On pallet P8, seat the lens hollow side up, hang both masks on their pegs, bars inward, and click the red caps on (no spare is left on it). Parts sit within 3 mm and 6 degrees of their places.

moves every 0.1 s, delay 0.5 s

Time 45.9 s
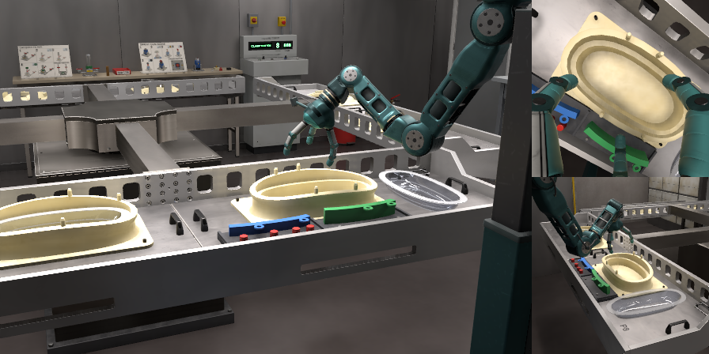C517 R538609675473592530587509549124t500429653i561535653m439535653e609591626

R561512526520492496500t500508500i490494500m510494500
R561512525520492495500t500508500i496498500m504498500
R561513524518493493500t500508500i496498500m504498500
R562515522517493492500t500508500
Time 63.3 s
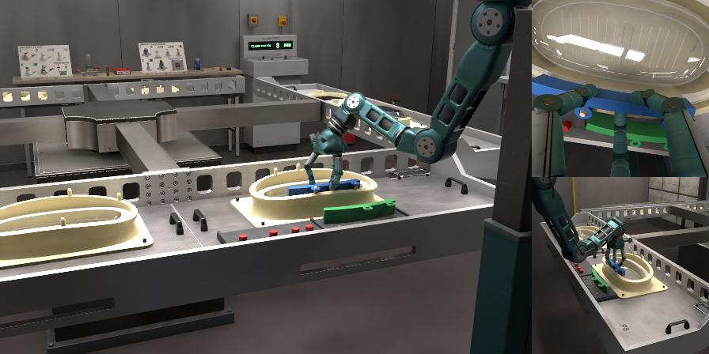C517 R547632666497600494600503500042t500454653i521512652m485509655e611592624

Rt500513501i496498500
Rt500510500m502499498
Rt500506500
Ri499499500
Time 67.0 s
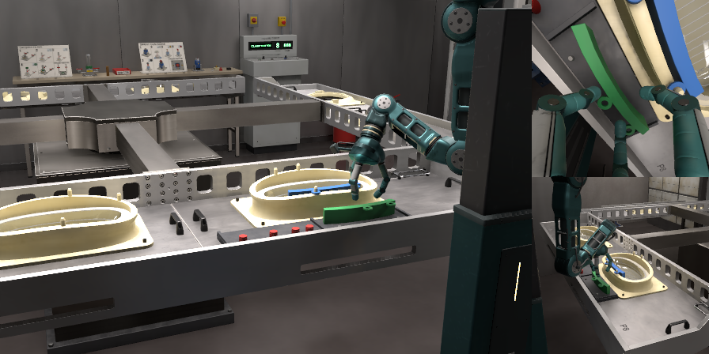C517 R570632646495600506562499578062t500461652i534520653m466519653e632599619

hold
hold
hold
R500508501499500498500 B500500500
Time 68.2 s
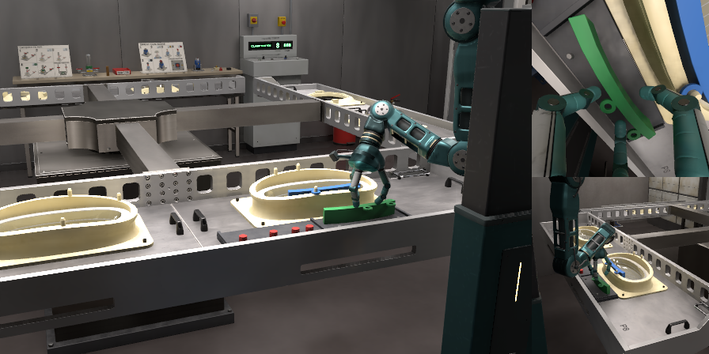C517 R570639646499600504563498578062t500461652i534520653m466519653e632599618

hold
Rt500506500i491495500m505497500
Ri492496503
Ri492496503
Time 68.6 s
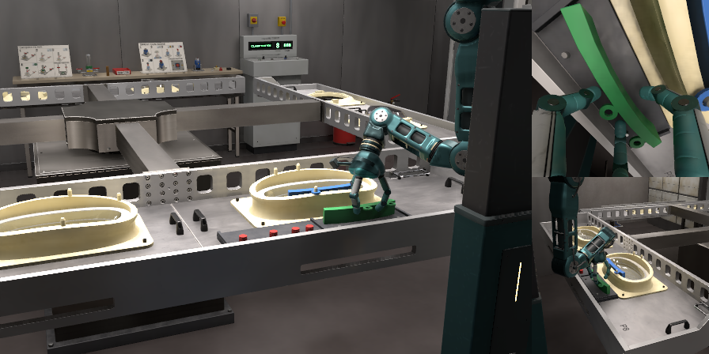C517 R570642645499600503563498578062t500461652i534520653m466519653e633599618

Rt500502500i492496502
Ri490494500
Ri488493499
Ri488493498
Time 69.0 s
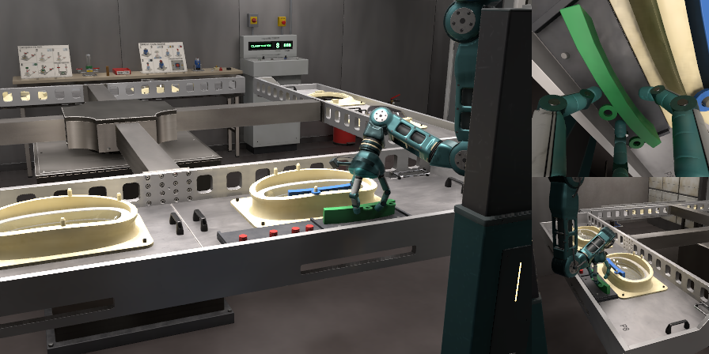C517 R570642645499600503563498578051t500466652i528516654m470517653e633599618

Ri490494497
Ri491495497
Ri488493495
Rt500501500i486492493m501500499
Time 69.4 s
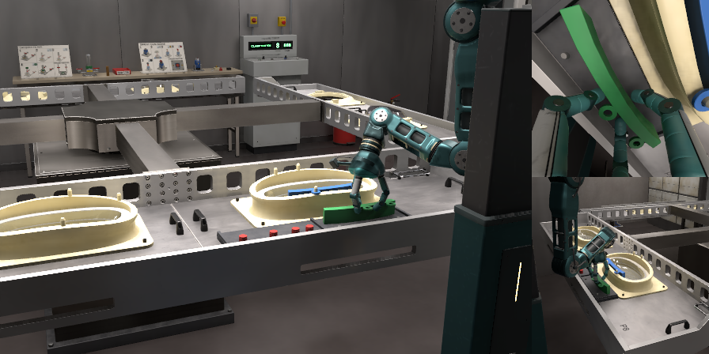C517 R570642645499600503563498578043t500467652i519511655m471517653e633599618

Rt500502500
R500498500m502499499
R500487500501499502500t500504499
R500475501503498506500m503498499
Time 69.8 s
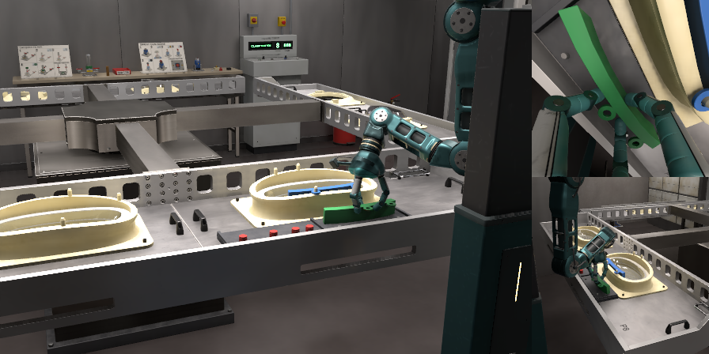C517 R570642645499600503563498578038t500466653i513508655m471517653e633599618

R501464504506494514500
R501458507510490521500
R500460509513487524500
R496467511515485524500
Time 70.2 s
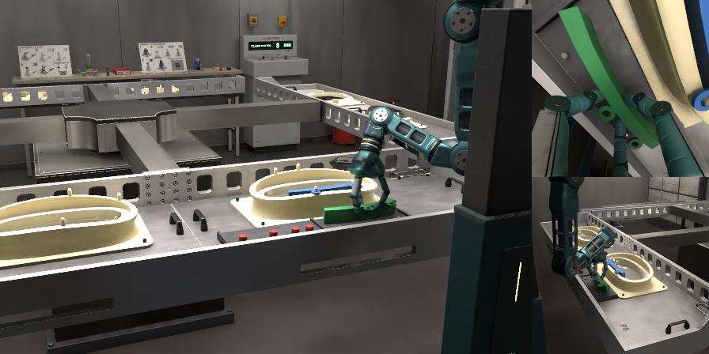C517 R570640645498600504562499578038t500466653i512507654m471517652e633599618

R491473515518484522500
R485476519521483519500
R480479523523483516500
R477482526525482513500
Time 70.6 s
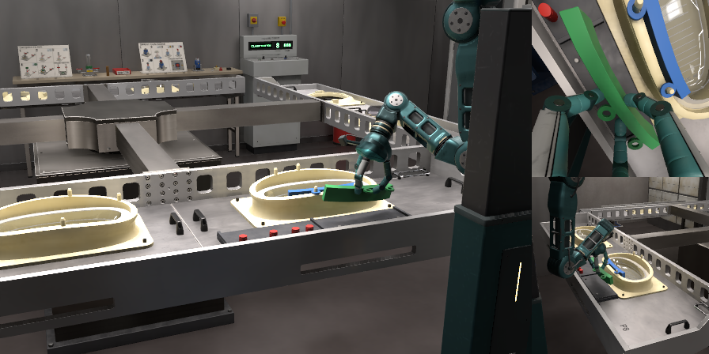C517 R569624648471595514552503586038t500467653i512507654m471517652e637598612

R476485528526482509500
R474487528527482506500
R473491529528483502500
R473493529529484499500
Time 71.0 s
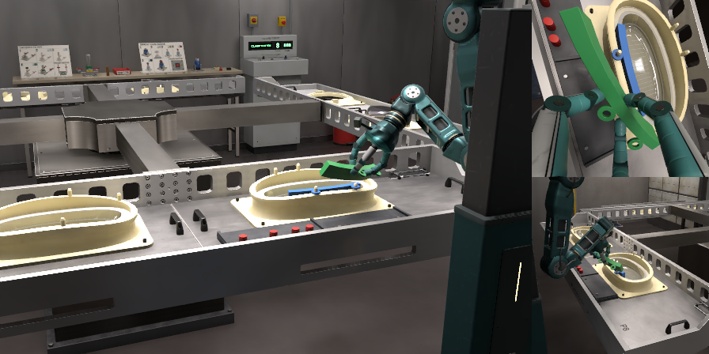C517 R563613656442576528531489594038t500467653i512507654m471517652e636597609

R475495529529484496500
R477496528529484493500
R480499527528485491500
R483501526528485489500
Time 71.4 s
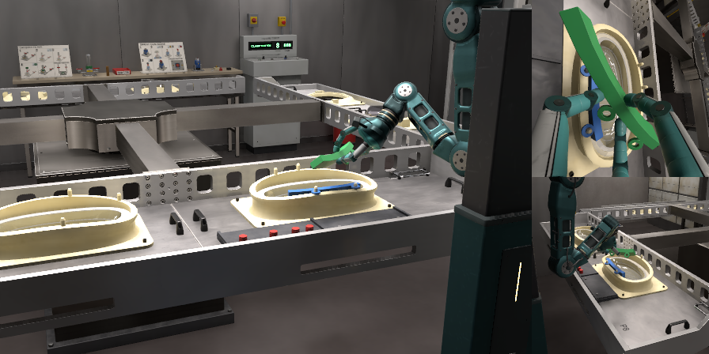C517 R553608668428558537510455589038t500467653i512507654m471517652e631599617

R486503523527486486500
R488504520526486484500
R491506517524485483500
R493508515522484482500
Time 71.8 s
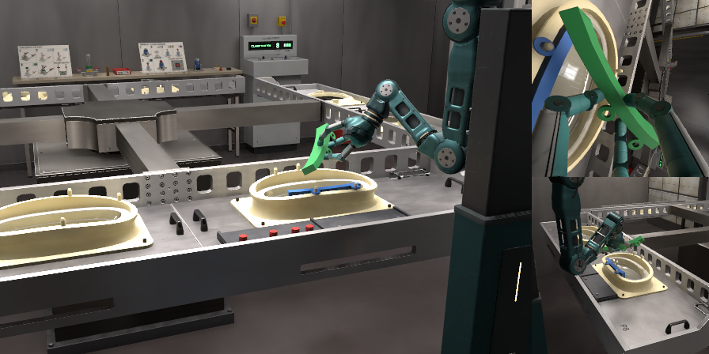C517 R543606680423549542486424563038t500467653i512507654m471517652e623599626

R495510512521484480500
R496511509520484479500
R498513505518483478500
R499515502515482477500
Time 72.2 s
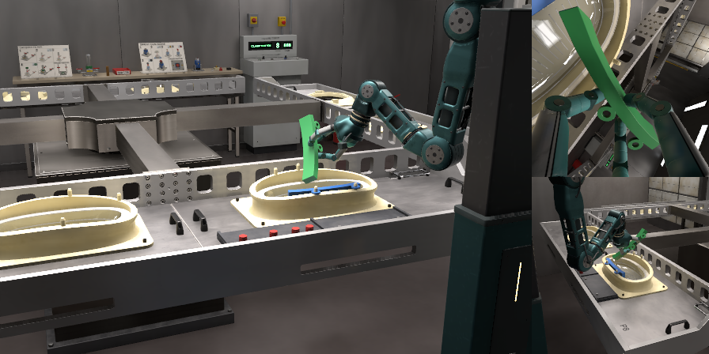C517 R538608689425550543458413527038t500467653i512507654m471517652e616598631

R499515500513482476500
R499514499511481476500
R498513499508480475500
R497511500505479475500
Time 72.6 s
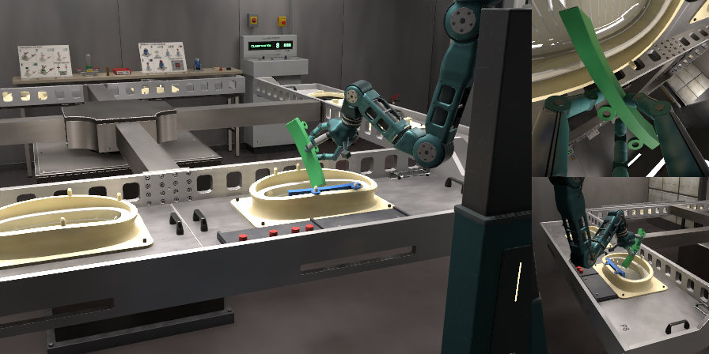C517 R536613693431560541432427491038t500467653i512507654m471517652e611597634

R495507502503479474500
R494504504500480474500
R490499507496481474500
R488496509493481474500
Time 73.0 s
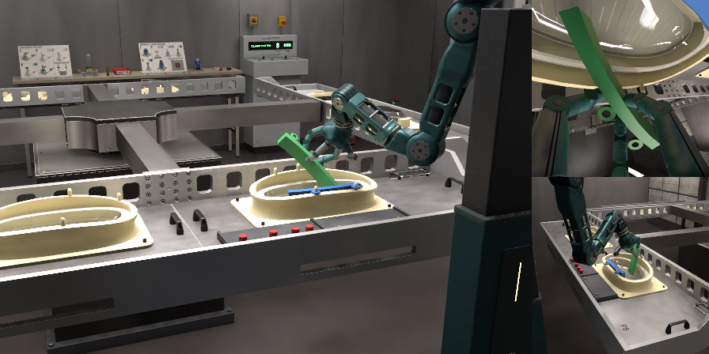C517 R536620693444576534419457461038t500467653i512507654m471517652e606596635

R486495513491482475500
R486497514491484477500
R488501511493489483500
R493507506495494490500
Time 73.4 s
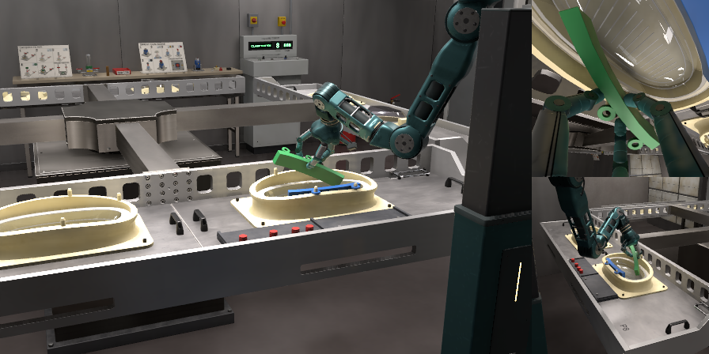C517 R534623694467592520423486438038t500467653i512507654m471517652e593591641

R498507502
R500502501
hold
hold
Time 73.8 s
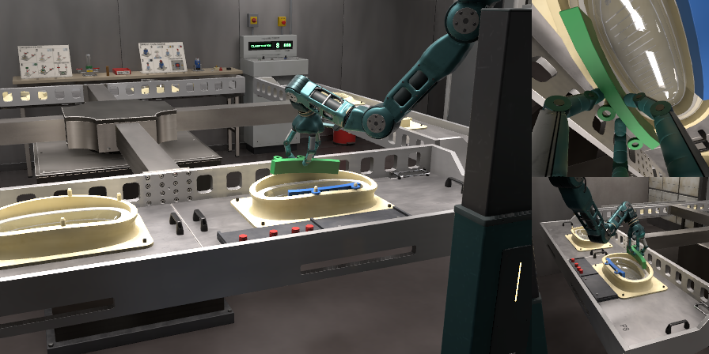C517 R529622699496600504437500423038t500467653i512507654m471517652e577578651

R500501501498499498500
R499503501495499497500
R499505501496499497500
R500507500
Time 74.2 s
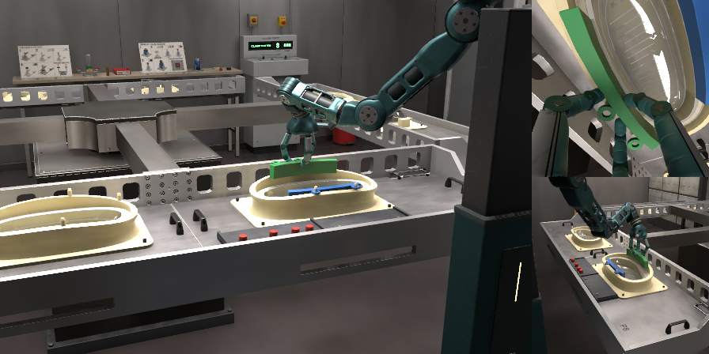C517 R529624699499600501438500421038t500467653i512507654m471517652e575576652

R500507500499500500500
R501507500
R501504500500500500500
hold
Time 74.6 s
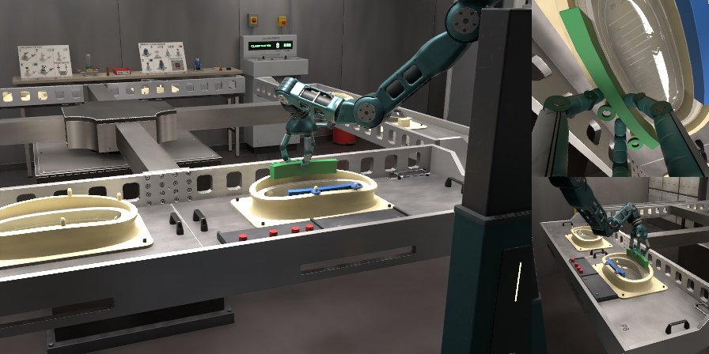C517 R529626699502600497439499421038t500467653i512507654m471517652e573574654

hold
R500500500
Rt500493500i506504500m494504500
Rt500488500i508505500m489506500
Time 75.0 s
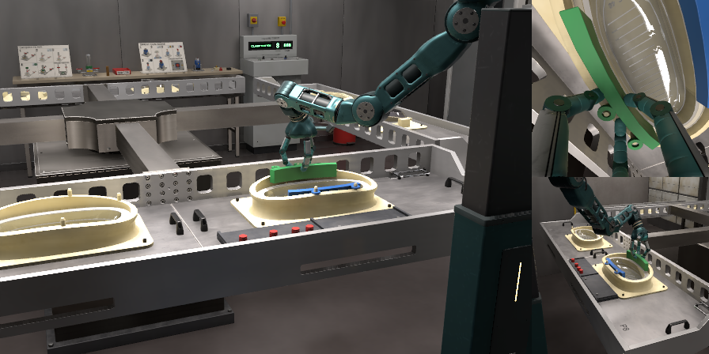C517 R529628699502600496439498421038t500467653i512507654m471517652e574574654

Rt500483499i508505499m488507499
R500500500t500493500i508505500m491505500
Rt500502500i504502499m500500501
Rt500507500i501501499m504498500
Rm505497500
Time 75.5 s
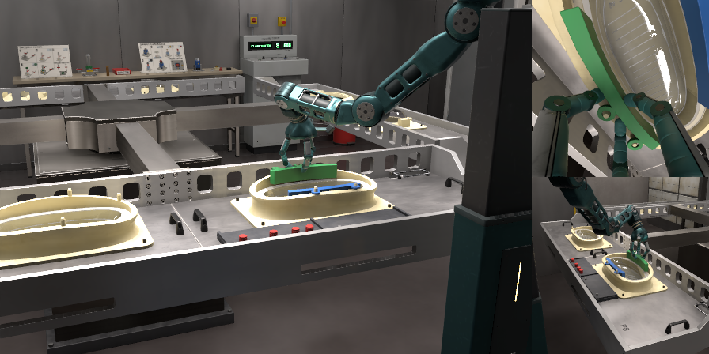C517 R529628699502600496439498421042t500464653i514508654m469518652e573574654

Rm504498500
hold
hold
R498490497500500501500t500502500i499499500m502499500
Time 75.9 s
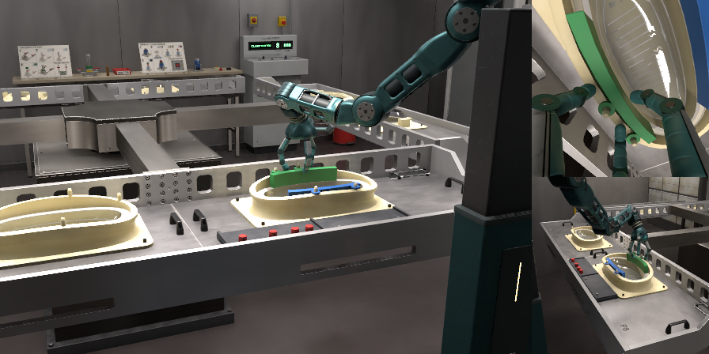C517 R529628699502600496439498421061t500455653i522513654m460523652e573574654

R494482491501498503500t500508500m506496500
R484485475504495507500t500512500m510494500
R476496459506491510500t500512500m510494500
R472503446507488512500t500511500m510494500
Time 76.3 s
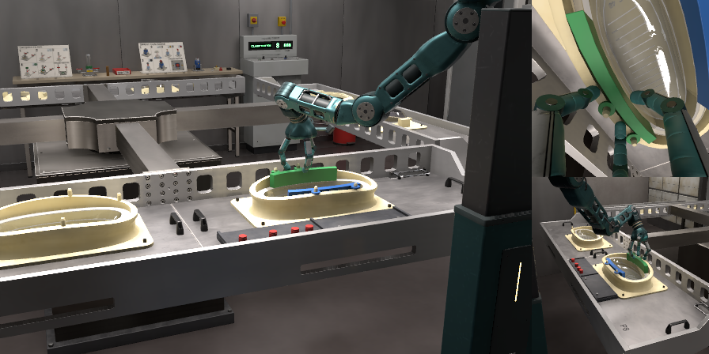C517 R529628699502600496439498421055t500459652i522512653m465520652e573574654

R473506442508487512500t500506498i491495496m509495497
R476507439507485511500t500501500i500500499m501499500
R479507438506484508500t500502500i497498499m503498499
R482508438505483505500t500512496i489494494m513492494
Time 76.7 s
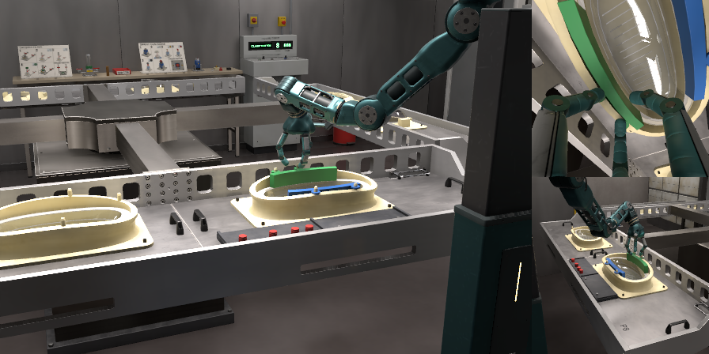C517 R521624688492600502447497415038t500471652i520512653m474515652e575578647

R484509438504482502500t500500501i503502502m500500501
R486512438503482498500t500498501i505503502m498501502
R488515437502482494500m493504504
R491515437500482491500
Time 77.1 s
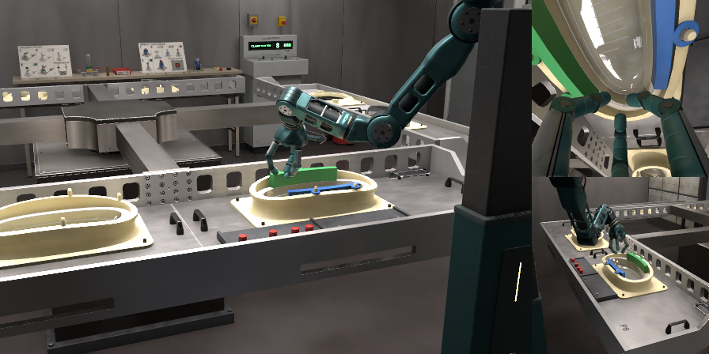C517 R512626666478597508463500407030t500475652i517510651m479512652e580586633

R494515438498481489500
R498513441497482487500
R501513446497484486500
R502515461497489490500
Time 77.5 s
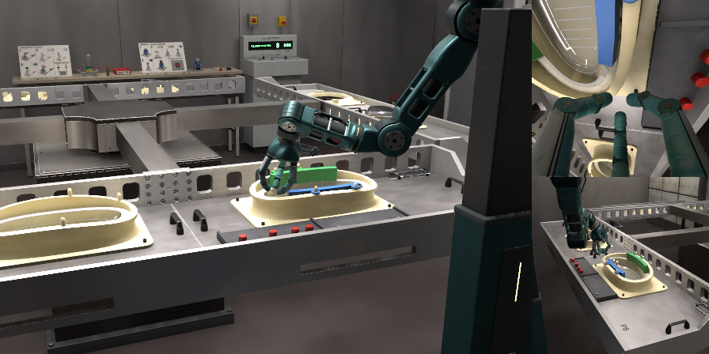C517 R506630641478597508488506401028t500477652i519511652m481511652e581586622

R502518479498494494500
R502513493
hold
hold
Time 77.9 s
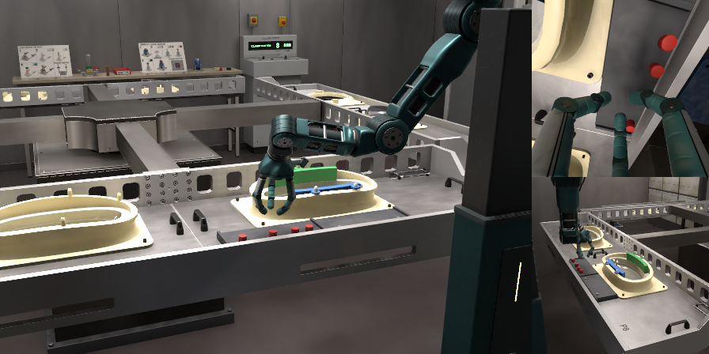C517 R504636617495600502513503401030t500476652i520512652m480512653e574581612

hold
R499507500
R499514499
R499516500
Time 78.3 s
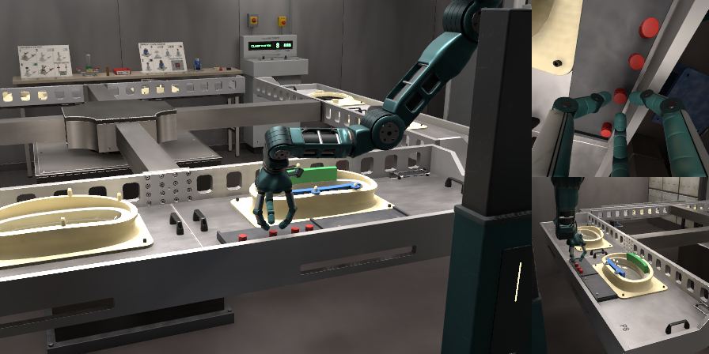C517 R505641611500600500519500402030t500476652i520512652m480512653e572579610

R500512500
R500507500
hold
hold
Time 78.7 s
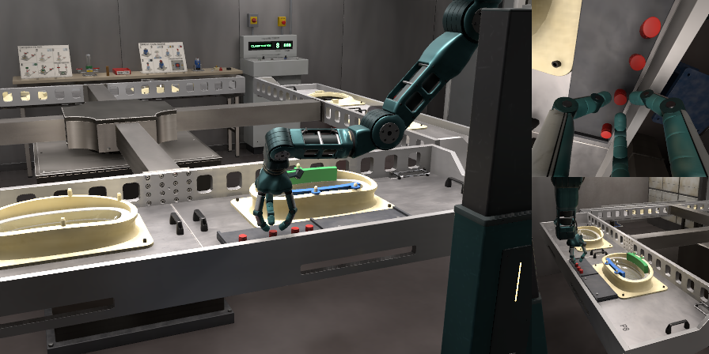C517 R505644611500600500519500402030t500476652i520512652m480512653e572579610

hold
Rt500505500i496498500m504497500
hold
Ri496498500m505497500
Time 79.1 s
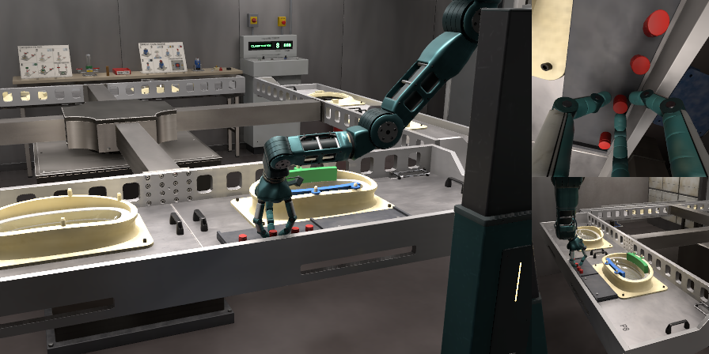C517 R505648611500600500519500402030t500476652i520512652m480512653e571578609

Rt500505500i496498500m505497500
Rt500505500i496498500m505497500
Ri496498500m505497500
Rt500505498i493496497m507496496
Rt500516491i480488487m521488486
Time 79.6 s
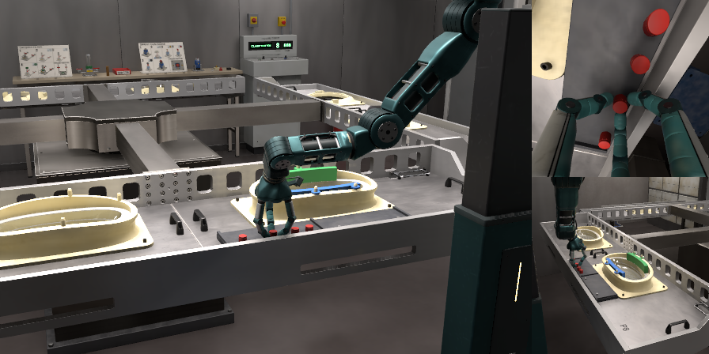C517 R505648611500600500519500402022t500481652i517510652m483510653e571578609

Rt500525484i469482475m532482474
Rt500528481i466480471m534480471
R499494502500501501500t500527483i467481473
R498484504500504503500t500526483m533481472
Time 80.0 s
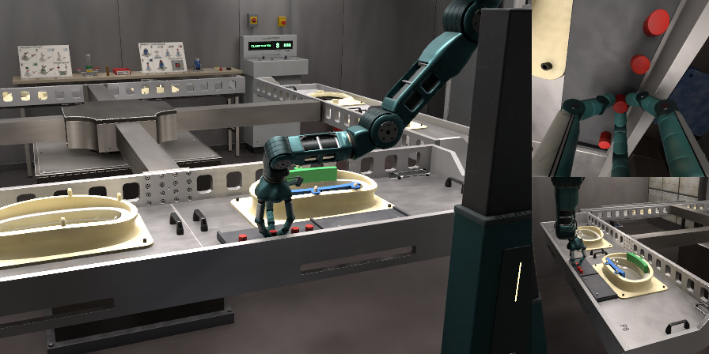C517 R505647611500600500519500402017t500483653i515509653m486508654e571578609

R496478509500511508500
R494479514499519512500
R492483518498525515500
R491487520496527517500
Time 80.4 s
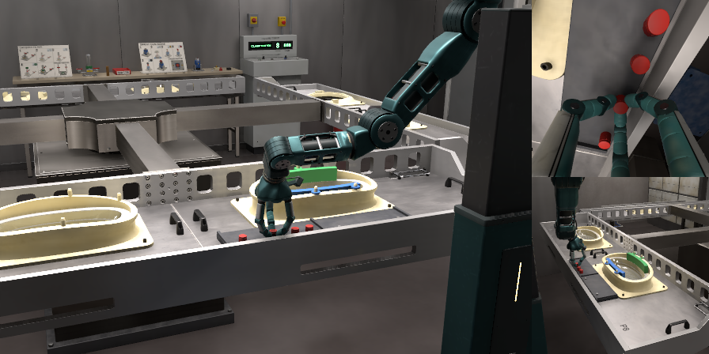C517 R505647611500600500518500402013t500485651i514508652m487507652e571578610

R491491521495528517500
R492493521494528517500
R493493522492528516500
R494493522491528515500
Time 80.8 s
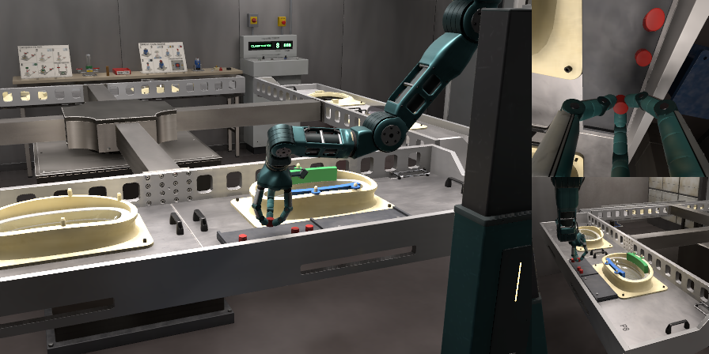C517 R502638616484599501495500400013t500485651i514508652m487507652e574581612

R495492523489528514500
R496493523488528513500
R497493523487527513500
R498493524487527512500
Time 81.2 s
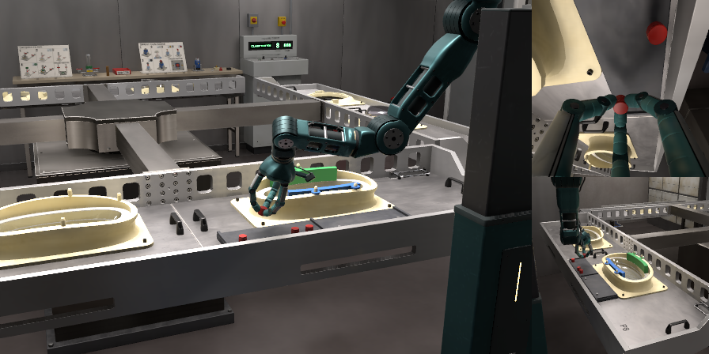C517 R498635625462592503458486410013t500485651i514508652m487507652e578584616

R499493524485527511500
R500493524484527510500
R501494525483527510500
R502494526483527509500
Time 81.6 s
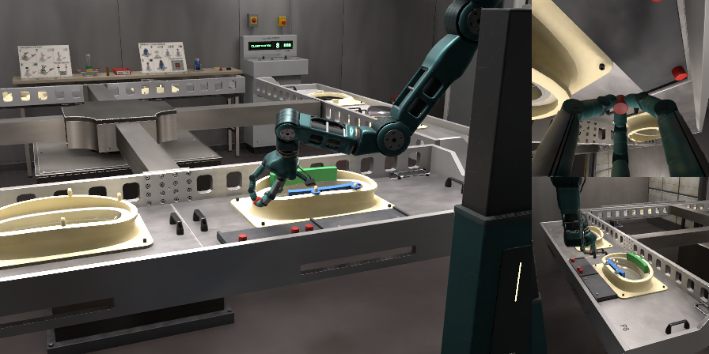C517 R496632634446584507432462437013t500485651i514508652m487507652e580586621

R503495526482527508500
R504494526482526508500
R505495526481526507500
R506495526481526506500
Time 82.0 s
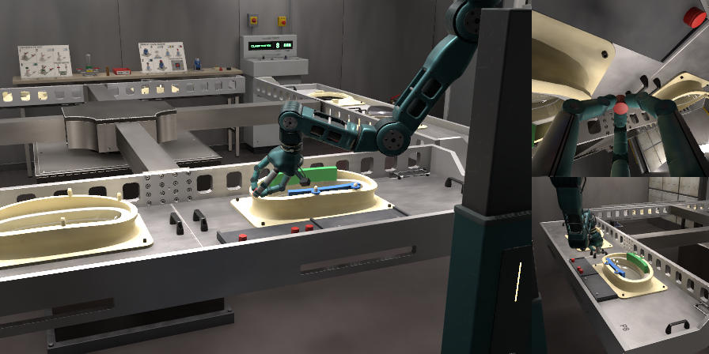C517 R495629644438577513423441476013t500485651i514508652m487507652e582587627

R507495527480526504500
R508495527480526503500
R509495527480527502500
R511495527481527502500
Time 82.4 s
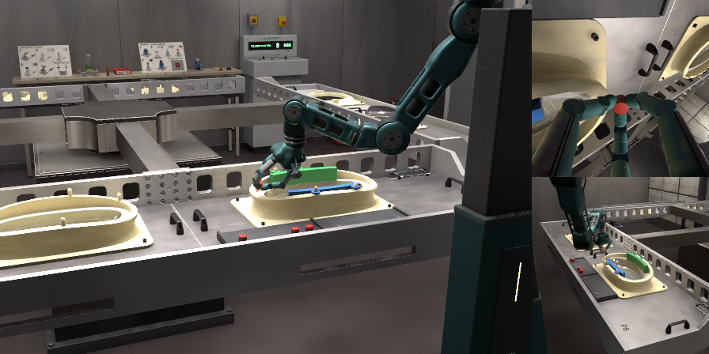C517 R497627655435574518430432521013t500485651i514508652m487507652e585588633

R512494528481527501500
R512494528481527499500
R513494528481527497500
R514495527482527496500
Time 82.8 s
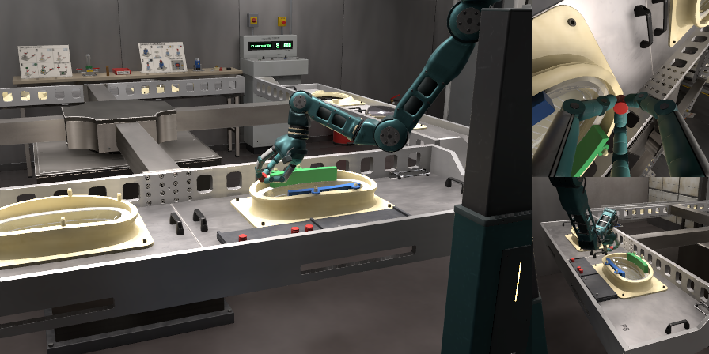C517 R501625666438576521449441563013t500485651i514508652m487507652e586588640

R515495528482527495500
R516495527482528494500
R517494527483528492500
R517494526484527490500
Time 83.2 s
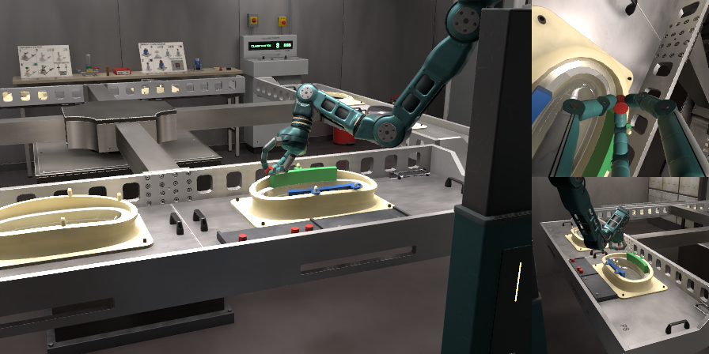C517 R506622677447582522479463590013t500485651i514508652m487507652e587586647

R517493527485527489500
R518494526486527488500
R518495525487527487500
R518496524489525485500
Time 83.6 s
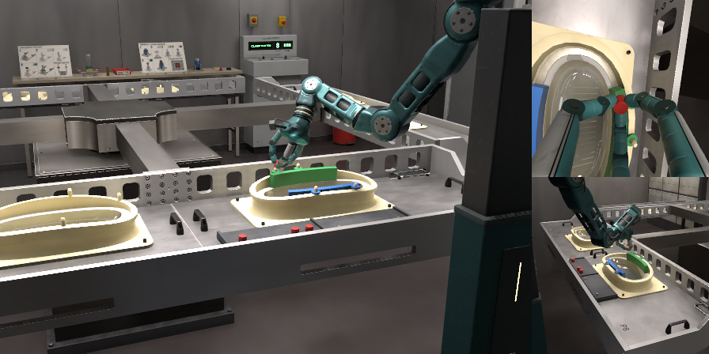C517 R513621688463591518515487598013t500485651i514508652m487507652e587583655

R516500520491521487500
R512505515494516490500
R507508508497509494500
R503504503499504497500
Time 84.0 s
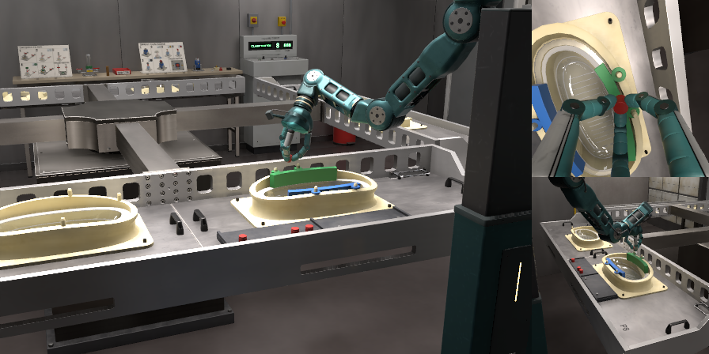C517 R521618698484598508550501587013t500485651i514508652m487507652e585577664

hold
hold
R500500500
R500503500
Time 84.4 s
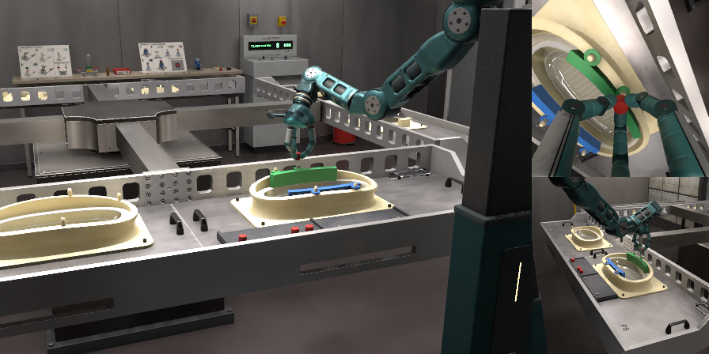C517 R527620704500600500569500573013t500485651i514508652m487507652e583572669

R500507501
R500510500
R500511500
R500511500
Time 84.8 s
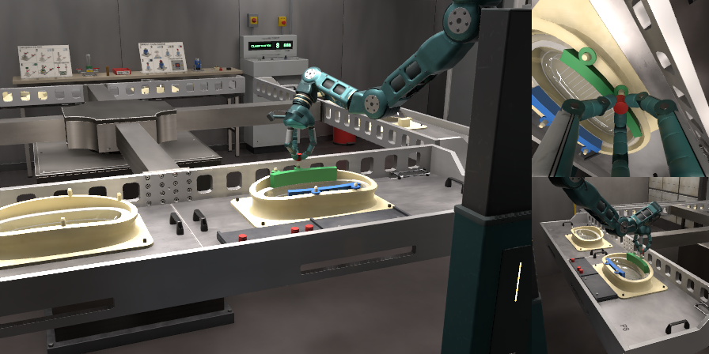C517 R527620704500600500569500572013t500485651i514508652m487507652e583572669

R500511500
R500511500
R500511500
R500511500
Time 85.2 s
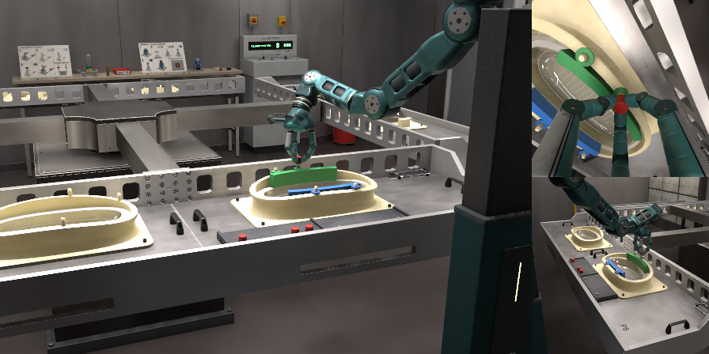C517 R527624705500600500569500572013t500485651i514508652m487507652e583572669

R500510500t500525484m533482473
R499508500
R499504500
R500501500
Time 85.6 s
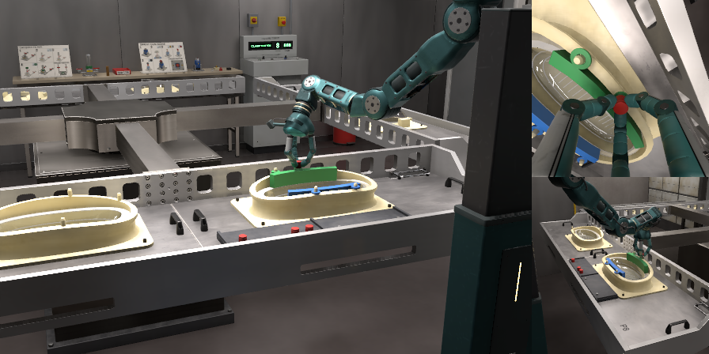C517 R527627705500600500569500572013t500485651i513508651m487507652e583572669

R500498500
R499497500
hold
hold
